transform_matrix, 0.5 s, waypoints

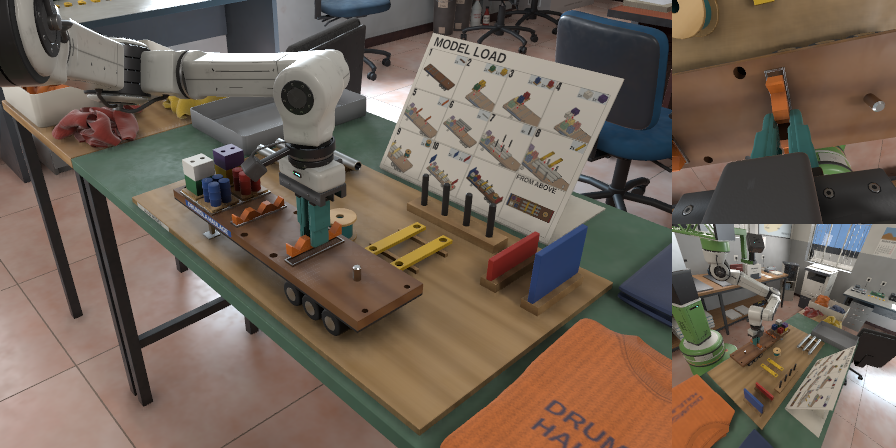R 651 -148 107, 0 0 -100, -31 -95 1, 13. Base. Camera -16 -606 606, 73 46 -51, 52 -85 -2
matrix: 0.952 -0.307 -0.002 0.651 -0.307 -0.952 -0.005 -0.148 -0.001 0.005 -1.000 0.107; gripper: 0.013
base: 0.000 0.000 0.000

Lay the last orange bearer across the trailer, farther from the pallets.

matrix: 0.952 -0.307 -0.002 0.651 -0.307 -0.952 -0.004 -0.148 0.000 0.005 -1.000 0.095; gripper: 0.000
